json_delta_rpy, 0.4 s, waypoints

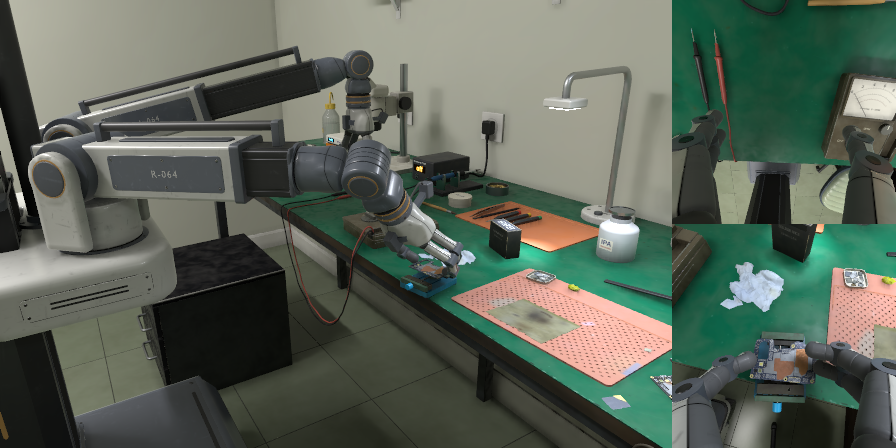R 536 -474 41, 60 12 -79, 28 -96 7, 53, tips 0 -37 136, 12 28 131, -12 37 134. L 648 -53 110, 0 0 -100, 0 -100 0, 126, tips 0 75 145, 12 -74 147, -12 -74 147. Camera 17 -1100 409, 44 83 -34, 88 -48 -4

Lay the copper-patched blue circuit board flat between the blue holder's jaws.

{"right": {"position": {"x": 0.0, "y": 1.3, "z": -6.7}, "rotation": {"roll": 2.1, "pitch": 0.0, "yaw": 2.6}, "grip": 0.31, "thumb": {"thumb_x": 0.0, "thumb_y": 6.5, "thumb_z": -1.7}, "index": {"index_x": 0.0, "index_y": 0.1, "index_z": -0.1}, "middle": {"middle_x": 0.0, "middle_y": -8.6, "middle_z": -1.6}}, "left": {"position": {"x": -0.2, "y": 0.1, "z": 0.1}, "rotation": {"roll": 0.0, "pitch": -0.1, "yaw": 0.0}}}
